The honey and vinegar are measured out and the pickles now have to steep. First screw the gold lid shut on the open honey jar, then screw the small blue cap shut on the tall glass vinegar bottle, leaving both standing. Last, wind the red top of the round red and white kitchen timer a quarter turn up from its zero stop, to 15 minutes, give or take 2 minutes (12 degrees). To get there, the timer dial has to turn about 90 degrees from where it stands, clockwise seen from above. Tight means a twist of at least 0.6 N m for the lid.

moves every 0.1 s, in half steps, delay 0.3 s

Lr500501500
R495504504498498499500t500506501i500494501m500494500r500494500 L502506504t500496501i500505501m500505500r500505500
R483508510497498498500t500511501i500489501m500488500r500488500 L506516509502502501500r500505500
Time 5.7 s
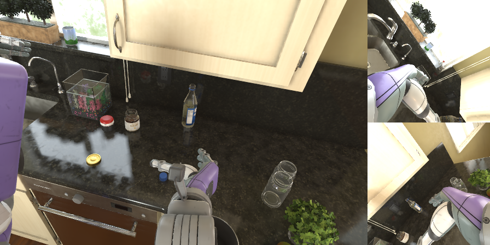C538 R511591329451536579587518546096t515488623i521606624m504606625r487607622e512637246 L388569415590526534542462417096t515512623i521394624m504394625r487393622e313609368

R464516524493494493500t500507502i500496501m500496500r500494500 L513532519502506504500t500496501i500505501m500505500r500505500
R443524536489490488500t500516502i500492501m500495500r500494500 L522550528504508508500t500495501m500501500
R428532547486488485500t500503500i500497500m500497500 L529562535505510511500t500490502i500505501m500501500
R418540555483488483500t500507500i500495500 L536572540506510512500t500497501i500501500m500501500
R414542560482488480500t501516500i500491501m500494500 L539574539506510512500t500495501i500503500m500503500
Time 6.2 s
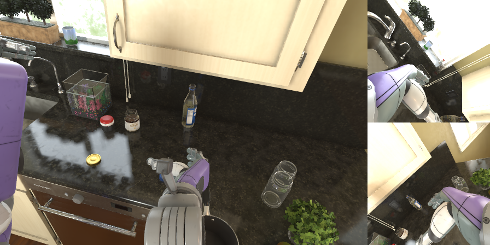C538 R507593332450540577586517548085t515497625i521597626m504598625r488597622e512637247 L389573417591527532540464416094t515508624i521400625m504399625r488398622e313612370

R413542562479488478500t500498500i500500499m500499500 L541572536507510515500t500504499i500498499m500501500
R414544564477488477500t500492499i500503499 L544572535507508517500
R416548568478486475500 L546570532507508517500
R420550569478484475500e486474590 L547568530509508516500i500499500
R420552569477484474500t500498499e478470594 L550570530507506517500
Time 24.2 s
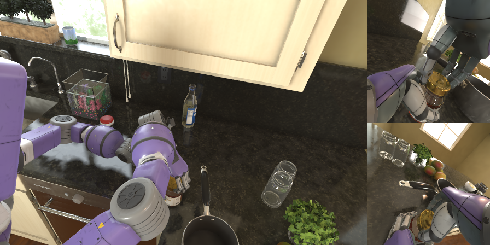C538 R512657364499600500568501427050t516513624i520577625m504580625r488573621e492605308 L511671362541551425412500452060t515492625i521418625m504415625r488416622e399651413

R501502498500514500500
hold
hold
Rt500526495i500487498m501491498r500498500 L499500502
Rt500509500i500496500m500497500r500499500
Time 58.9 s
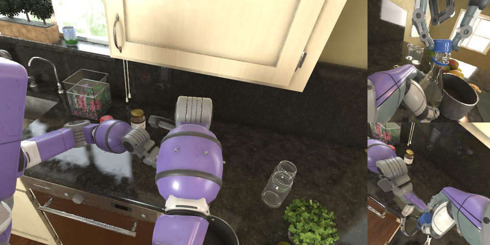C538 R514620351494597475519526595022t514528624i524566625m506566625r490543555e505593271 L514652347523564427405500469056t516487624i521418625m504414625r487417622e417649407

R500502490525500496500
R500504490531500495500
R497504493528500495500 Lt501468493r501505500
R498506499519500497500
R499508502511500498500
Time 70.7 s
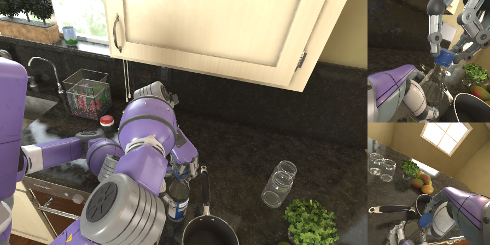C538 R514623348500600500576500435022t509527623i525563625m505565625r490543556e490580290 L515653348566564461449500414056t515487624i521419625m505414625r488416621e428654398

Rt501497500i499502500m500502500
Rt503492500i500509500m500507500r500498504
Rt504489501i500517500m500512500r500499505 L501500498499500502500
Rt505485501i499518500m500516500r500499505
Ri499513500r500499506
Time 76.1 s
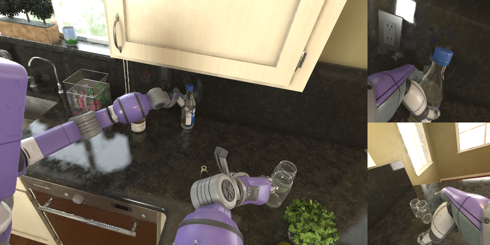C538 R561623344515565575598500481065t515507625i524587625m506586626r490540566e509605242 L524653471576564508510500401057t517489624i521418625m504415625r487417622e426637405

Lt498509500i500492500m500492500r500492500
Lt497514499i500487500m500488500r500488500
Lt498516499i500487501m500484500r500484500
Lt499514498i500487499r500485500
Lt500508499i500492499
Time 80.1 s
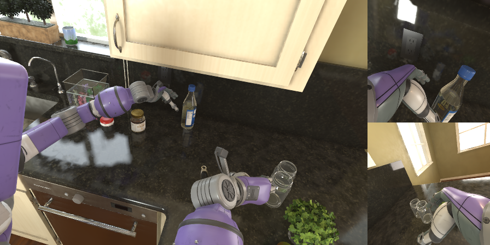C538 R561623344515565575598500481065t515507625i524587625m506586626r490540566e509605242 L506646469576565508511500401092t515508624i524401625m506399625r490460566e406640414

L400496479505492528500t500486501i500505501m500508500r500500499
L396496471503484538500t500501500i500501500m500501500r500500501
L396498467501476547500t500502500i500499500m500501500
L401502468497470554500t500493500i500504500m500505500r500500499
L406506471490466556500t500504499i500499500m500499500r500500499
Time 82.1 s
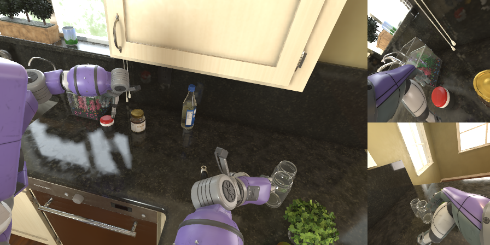C538 R561623344514564575598500482065t515507625i524587625m506586626r490540566e508604241 L433652452482598487557500418082t515502624i524405625m506405625r490460566e384606416

L492516504t500492501i500503501m500503500r500500499
L486528510499498502500t500497500i500503500m500502500r501500500
L481538513t500495501r500500499
L484542513t500490500i500505500m500504500r500500498
L486542510t500501500i500499500m500502500r499500500
L491542506i500499500r500500501
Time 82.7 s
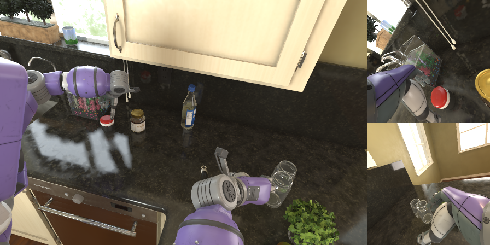C538 R561622344514564575598500481065t515507625i524587625m506586626r490540566e508604241 L431655453482597487558500418075t515497625i524408626m506406625r490460566e382608416

L496536502
L500526500
L500516500
hold
L500502500
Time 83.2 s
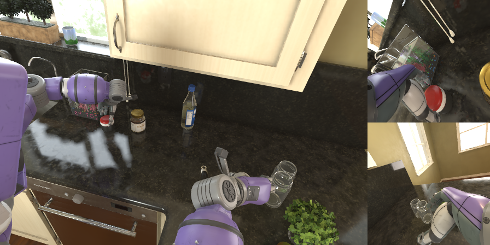C538 R561622344514564575598500481065t515507625i524587625m506586626r490540566e508604241 L428665455481597487558500419073t515496625i524408626m506409625r490460566e380612417

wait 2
Lt500495500i500505500m500505500
hold
Li500505500m500505500
Lt500496500i500505500m500505500
Lt500496500i500505500m500505500
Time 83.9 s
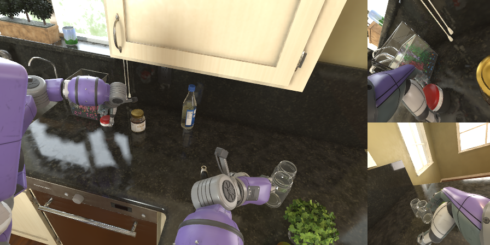C538 R561623344514564575598500481065t515507625i524587625m506586626r490540566e508604241 L428668455481597487558500419070t515496624i524411625m506411625r490460566e380613417

Lt500496500i500505500m500505500
Lt500496500i500505500m500499500
Lt500496500i500502500m500502499
Lt501483498i499507499m500508498r500500498
Lt502472495i499513498m500515497r500500497
Lt502468494i499516498m500515497
Lt502467493i499518498m500517496r500500497
Lr500500497
hold
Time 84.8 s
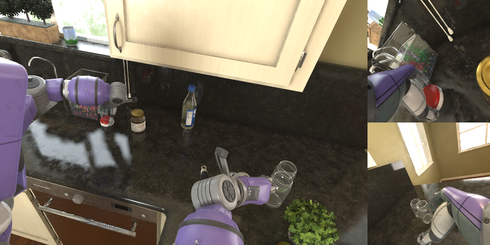C538 R561623344514564575598500481065t515507625i524587625m506586626r490540566e508604241 L428668455481597487558500419055t515488624i524418625m506418625r490460564e380613417

Lr500500497
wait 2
Lr500499498
L500502500
L500506500
L500506500500504500500r500499499
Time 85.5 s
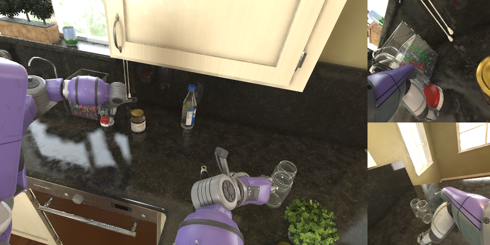C538 R561623344514564575598500481065t515507625i524587625m506586626r490540566e508604241 L428668455482597487558500419054t515488624i525419625m506419625r490459558e380613417

L500508500500508500500
L500508500500520500500
L500508497499536502500t504467493r500499499
L500508497499548502500
L500510497498554499500
L500510497498558499500
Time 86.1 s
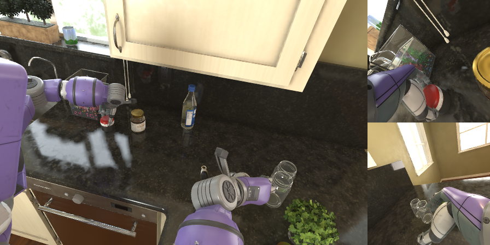C538 R561623344514564575598500481065t515507625i524587625m506586626r490540566e508604241 L428669455480597490548500413054t514488624i525419625m506419625r490458556e378613417

L500508497499558502500
L500510497499560502500
L498510499500560500500t505467492i497517497
L497508498498560499500
L497508498498560499500
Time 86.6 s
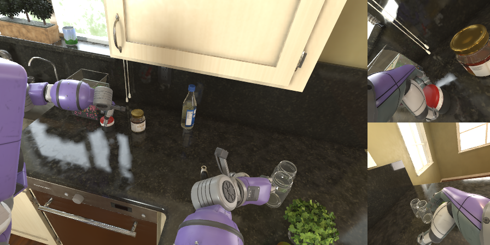C538 R561622344514564575598500482065t515507625i524587625m506586626r490540566e508604241 L428669455477597501500500400054t514488624i524419625m506419625r490457556e366617416

L498510499500560500500
L498508499500560500500
L498508499499560502500
L497508500500558500500
L497508500498550499500
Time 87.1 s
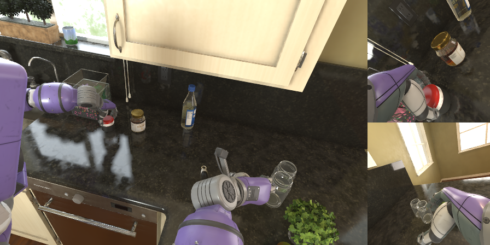C538 R561622344514564575598500482065t515507625i524587625m506586626r490540566e508604241 L428669455481597513447501415054t515488624i523419625m505419625r490457556e352624411

L497508500498534499500
L497508500500520500500
hold
hold
Lt502467493m501515497
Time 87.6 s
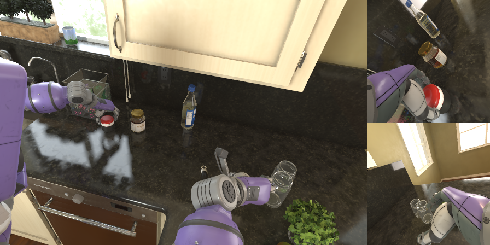C538 R561622344514564575598500482065t515507625i524587625m506586626r490540566e508604241 L428669455488597519417500445054t516488624i523419625m505419625r490457556e344629407

hold
Lt501483498i499509499m500508499
Lt501500500i499500500m499500500
Lt500501500i500499500m500499500
Lt500501500i500498500m500499500
Lt500501500i500498500m500498500
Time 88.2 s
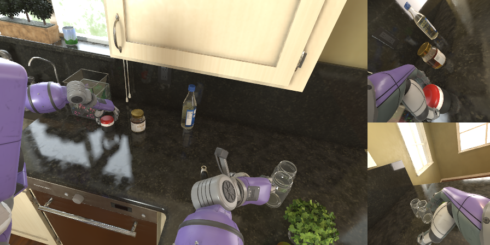C538 R561622344514564575598500481065t515507625i524587625m506586626r490540566e508604241 L428669455488597519416500446054t516488624i523419625m506419625r490457556e343629407

L500502500t500502500i500498500m500498500
Lt500508500i500492500m500491500r500501504
Lt499512500i500487500m501487500r500501505
Lt499515500i500484500m501483500r500501505
Lt499513499i500487499m501486500r500501505
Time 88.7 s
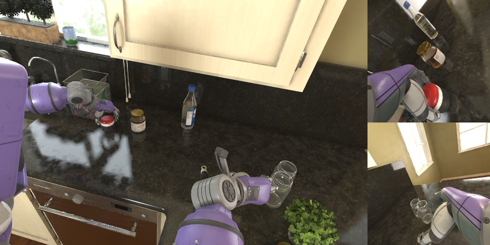C538 R561623344514564575598500481065t515507625i524587625m506586626r490540566e508604241 L427670455488597519416500446060t516491624i523416625m505417625r490457556e343629407

Li500494500m500492500r500501505
Li500498500m500497500r500501504
hold
hold
hold
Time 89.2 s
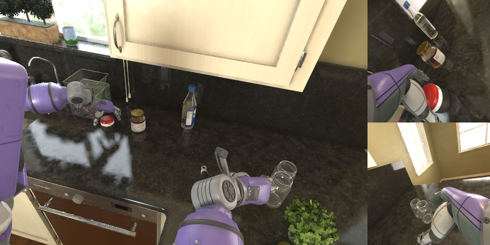C538 R561622344514564575598500481065t515507625i524587625m506586626r490540566e508604241 L427670455488597519416500446096t515509624i523396625m506396625r490459563e343629407

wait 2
L500498500
L500496500
L500496500
L500492500
L500486500
L502472497498502499500
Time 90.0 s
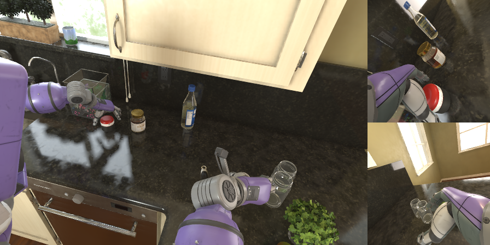C538 R561622344514564575598500481065t515507625i524587625m506586626r490540566e508604241 L427669455488597519416500446096t515511623i523396625m506396625r490459566e343629407

L506456492492500497500
L514442480482500490500
L526438462469500481500
L539442447458498473500
L546448437450498467500
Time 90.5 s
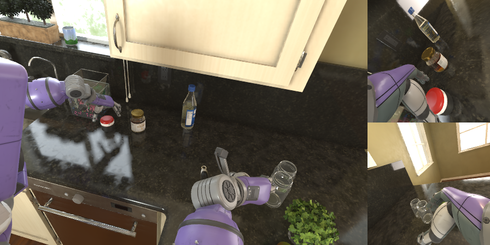C538 R561622344514564575598500481065t515507625i524587625m506586626r490540566e508604241 L429661453490598515416500446096t515511623i523396625m506396625r490459566e344628407

L551456431445498464500
L550462428443498463500
L548466431445500464500
L547470433446500465500
L543476442453498470500
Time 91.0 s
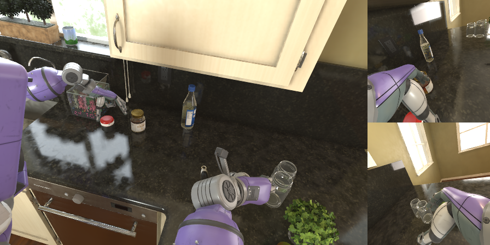C538 R561623344514564575598500481065t515507625i524587625m506586626r490540566e508604241 L441647436518595473416500445096t515511623i523396625m506396625r490459566e347625409

L530484460466498479500
L516492477480498486500
L507498490
L501500498
hold
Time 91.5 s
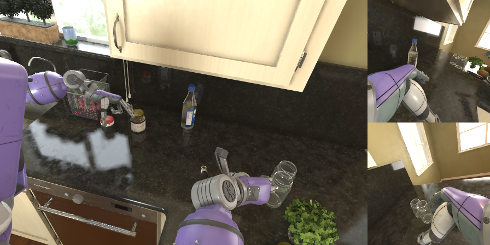C538 R561623344514564575598500481065t515507625i524587625m506586626r490540566e508604241 L453639420540569440417500445096t515511623i523396625m506396625r490459566e346626408

hold
hold
hold
hold
hold
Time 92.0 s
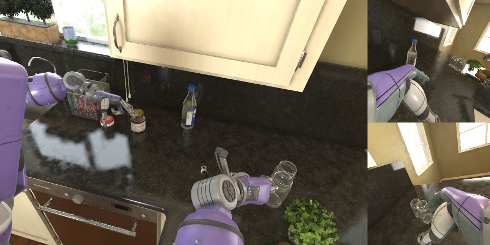C538 R561623344514564575598500481065t515507625i524587625m506586626r490540566e508604241 L453639419541567439417500444096t515511623i523396625m506396625r490459566e346626408

hold
hold
hold
hold
hold
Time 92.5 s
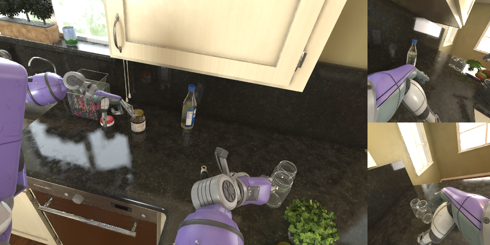C538 R561623344514564575598500481065t515507625i524587625m506586626r490540566e508604241 L453639419541567439417500444096t515511623i523396625m506396625r490459566e346626408

hold
hold
hold
hold
hold
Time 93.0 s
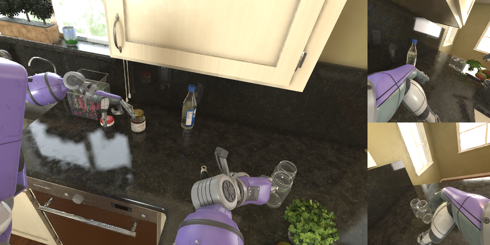C538 R561623344514564575598500481065t515507625i524587625m506586626r490540566e508604241 L453639419541567439417500444096t515511623i523396625m506396625r490459566e346626408

done
